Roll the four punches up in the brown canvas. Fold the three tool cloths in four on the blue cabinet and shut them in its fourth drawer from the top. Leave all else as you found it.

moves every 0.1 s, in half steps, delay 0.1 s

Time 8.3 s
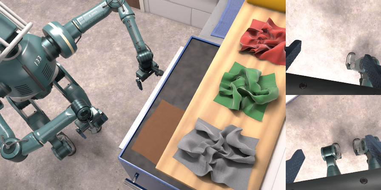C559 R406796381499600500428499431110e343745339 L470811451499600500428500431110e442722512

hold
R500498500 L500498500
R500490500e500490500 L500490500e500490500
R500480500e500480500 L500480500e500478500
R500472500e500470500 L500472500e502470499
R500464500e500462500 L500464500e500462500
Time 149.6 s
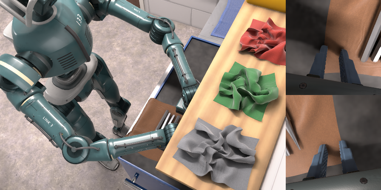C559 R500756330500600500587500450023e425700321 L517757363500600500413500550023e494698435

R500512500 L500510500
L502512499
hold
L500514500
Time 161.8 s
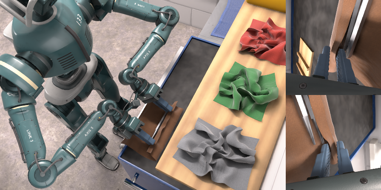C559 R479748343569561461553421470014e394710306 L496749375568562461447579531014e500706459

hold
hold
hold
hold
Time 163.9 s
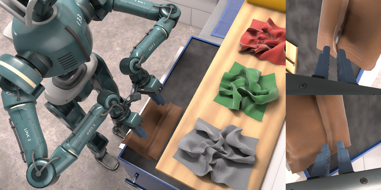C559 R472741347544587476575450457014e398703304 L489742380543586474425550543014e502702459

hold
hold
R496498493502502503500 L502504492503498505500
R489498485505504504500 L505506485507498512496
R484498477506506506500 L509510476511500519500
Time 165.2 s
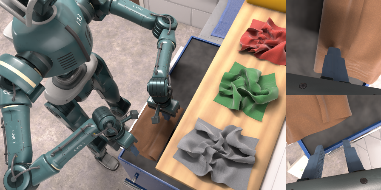C559 R461739330526596485574471440040e383697298 L494750365505600497413506549000e496702441

R488498475506506506500 L507512484506500510500
R493498488 L505506493503500505500
L502502499501500502500
L500500500
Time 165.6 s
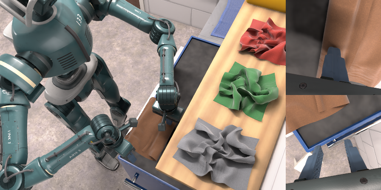C559 R459739326523597487573474437040e381696298 L495752363500600500413500550000e494702438

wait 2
L500502500
hold
L500504500
L500506500
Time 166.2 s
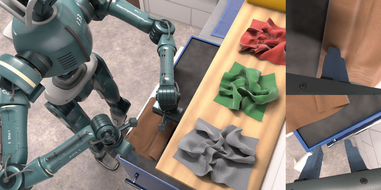C559 R459739327523597487573474437040e381696298 L495752363500600500413500550000e494702438

L500508500
L500508500
L500506500
L498506501
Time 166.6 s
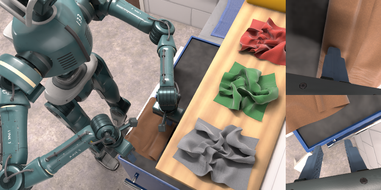C559 R459739327523597487573474437040e381696298 L495753363500600500413500549000e494702438

L500500500
hold
hold
hold
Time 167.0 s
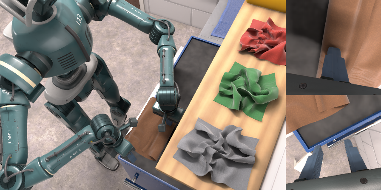C559 R460739326523597487573474437040e381696298 L495753363500600500413500549000e494702438

hold
hold
L498500501
L497502502
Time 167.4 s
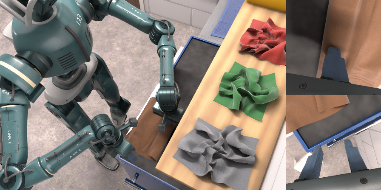C559 R459739327523597487573474437040e381696298 L495753363500600500413500550000e494702438

L495504503
L493504504
L491504505
L490504506
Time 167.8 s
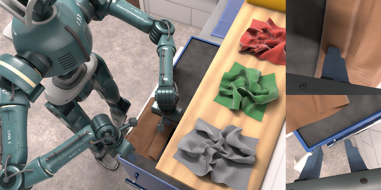C559 R459739327523597487573474437040e381696298 L494753364500600500413500550000e494703439

L490504506
L490504506
L491504508500500500500
L492504507
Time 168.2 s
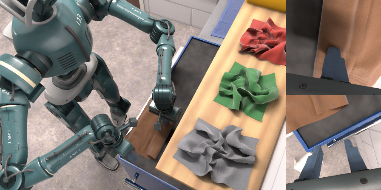C559 R459739327523597487573474437040e381696298 L491753365500600500413500550000e495704440

L491504505
L491502505
L491502508
L491504508500502500500
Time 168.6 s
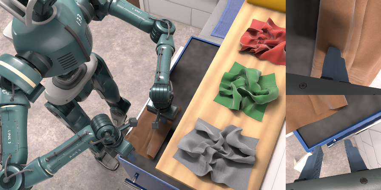C559 R459739327523597487573474437040e381696298 L489753366500600500413500550000e495704441

L491502505
L491502505
L492504507
L494502506
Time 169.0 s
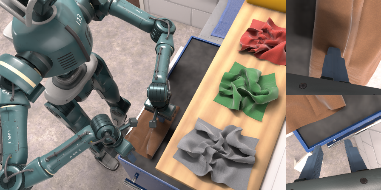C559 R459739327523597487573474437040e381696298 L487753367500600499414501550000e495705442

L495502503
hold
hold
hold
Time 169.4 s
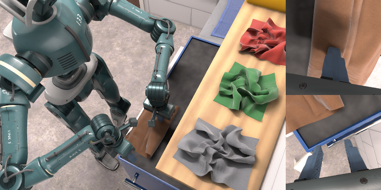C559 R459739327523597487573474437040e381696298 L487753368500600500414500550000e495705442

hold
hold
hold
L502494499500500500513
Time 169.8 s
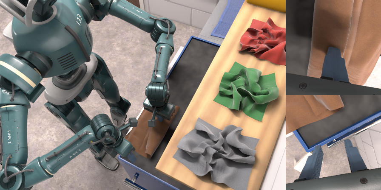C559 R459739327523597487573474437040e381696298 L487753368500600500414500550000e495705442

L502488499500500500540
L502486496500500500540
L501490495500498500540
L502494496500498500540
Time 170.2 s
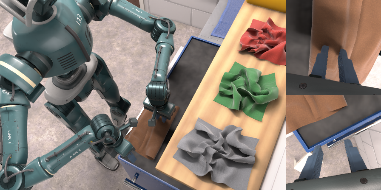C559 R459739327523597487573474437040e381696298 L487751367500600500413500550028e495704441

L502498499500500500540
L500500500500500500540
L500500500500500500538
hold
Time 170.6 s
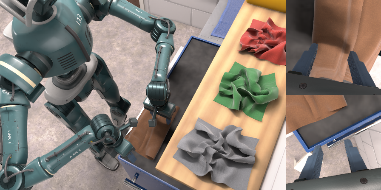C559 R459739327523597487573474437040e381696298 L487751367500600500413500550064e495704441

hold
hold
hold
L500502500
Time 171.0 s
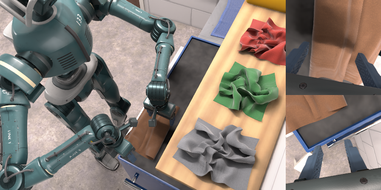C559 R459739327523597487573474437040e381696298 L487751367500600500413500550084e495704441

L500504500
L500508500
L500510500
L500510500
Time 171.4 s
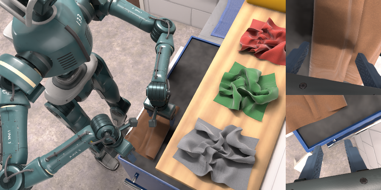C559 R459739327523597487573474437040e381696298 L487752367500600500413500550084e495705441

L500510500
L498510501
L498510501
L500510500
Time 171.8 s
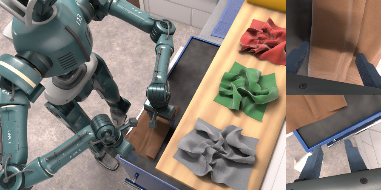C559 R459739327523597487573474437040e381696298 L487754367500600500413500550084e495706441

L500510500
L500508500
L500506500
hold
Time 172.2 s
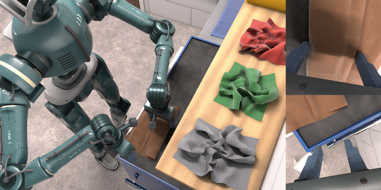C559 R459739327523597487573474437040e381696298 L487756367500600500413500550084e494706442

hold
hold
hold
L500500500500502500490
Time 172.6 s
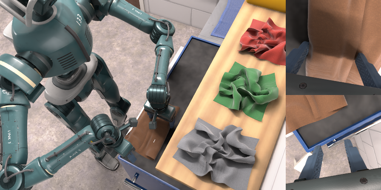C559 R459739327523597487573474437040e381696298 L487756367500600500413500550084e494706442

L500500500500502500490
hold
L500500500500500500503
L500500500500498500497
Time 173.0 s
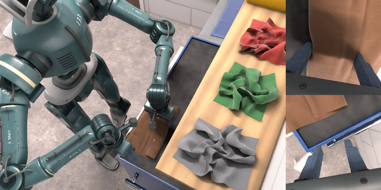C559 R459739327523597487573474437040e381696298 L487756367500600500414500550077e494706442

L502500499
hold
hold
L500500500500502500492
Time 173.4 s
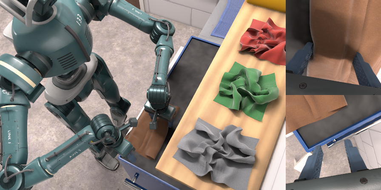C559 R459739327523597487573474437040e381696298 L487756367500600500413500550071e494706441

hold
hold
L500500500501500502503
L500500500501500502495
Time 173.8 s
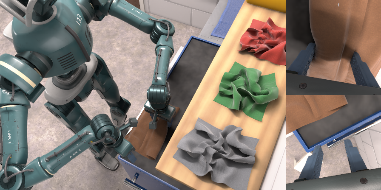C559 R459739327523597487573474437040e381696298 L487756367499600500414499550066e494706441

L500500500500500500490
hold
L500500500500500500503
L500500500500500500496
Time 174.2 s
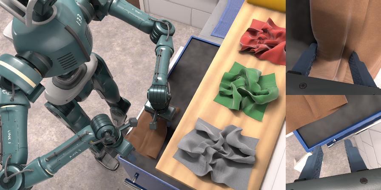C559 R459739327523597487573474437040e381696298 L487756367500600500414500550057e494706441

hold
hold
hold
L500500500500500500490
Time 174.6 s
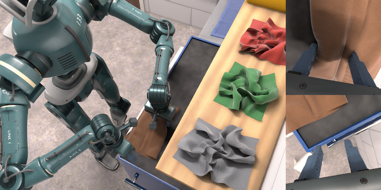C559 R459739327523597487573474437040e381696298 L487756367500600500414500550056e494706441

hold
hold
hold
hold
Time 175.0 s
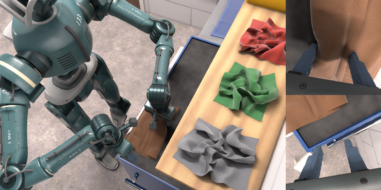C559 R459739327523597487573474437040e381696298 L488756367500600500414501550056e494706441

hold
hold
L502502499
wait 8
L505502497
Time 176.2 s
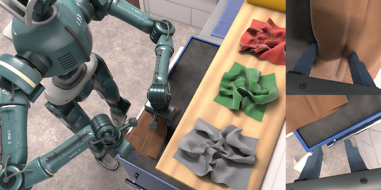C559 R459739327523597487573474437040e381696298 L488756367500600500414500550056e494706441

L512502493
L519502489
L521502485
L523502484501502502500
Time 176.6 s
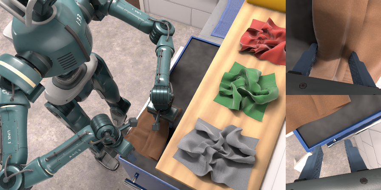C559 R459739327523597487573474437040e381696298 L491756364500600500414500550056e494705439

L524502486
L522502487
L522502487
L524502486500502500500
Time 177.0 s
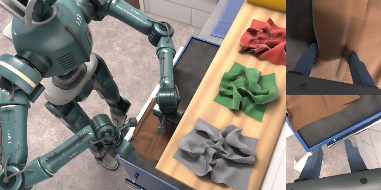C559 R459739327523597487573474437040e381696298 L496756361499600500414499551056e493703436

L524502486
L523502484
L522502487
L517502490500502500500
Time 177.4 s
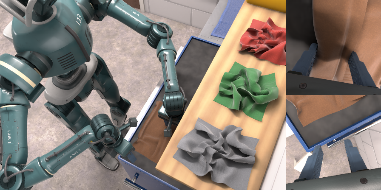C559 R459739327523597487573474437040e381696298 L501756358500600500415500552056e491702433

L514502492
hold
hold
hold
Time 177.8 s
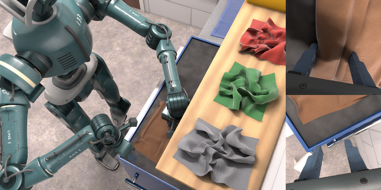C559 R459739327523597487573474437040e381696298 L503756357500600500415500553056e491701431

L499500498500500500510
L499498498500500500508
hold
hold
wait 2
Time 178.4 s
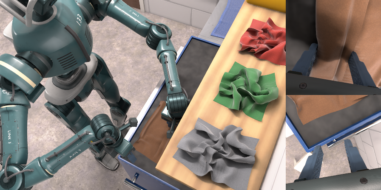C559 R459739327523597487573474437040e381696298 L503756357500600500415500553061e491701431

hold
hold
hold
hold
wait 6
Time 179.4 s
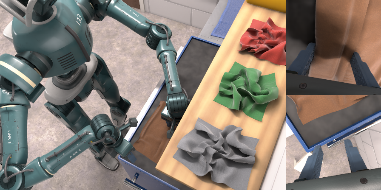C559 R459739327523597487573474437040e381696298 L503756357500600500415500553064e491701431

L500496500
L502492499499498498500
L502488499497496495500
L503486501496496493500
L504486500496498493500
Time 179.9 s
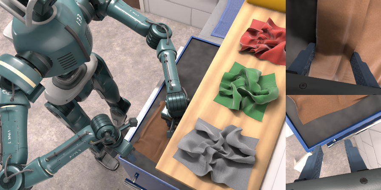C559 R459739327523597487573474437040e381696298 L503753357503600498414504551064e492700432

L503486498497498495500
L502488499497498495500
L502490499
hold
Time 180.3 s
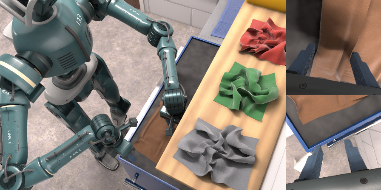C559 R459739326523597487573474437040e381696298 L504751357507600496414508550064e493700434

hold
hold
hold
hold
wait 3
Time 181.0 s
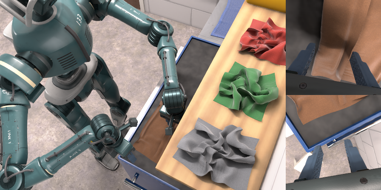C559 R459739327523597487573474437040e381696298 L504751357507600496414508550064e493699433

hold
hold
hold
hold
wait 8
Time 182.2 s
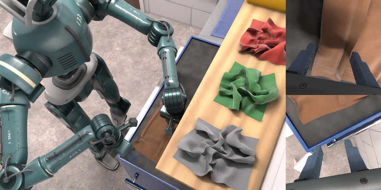C559 R459739327523597487573474437040e381696298 L504751357507600496414508550064e493699433

hold
hold
hold
hold
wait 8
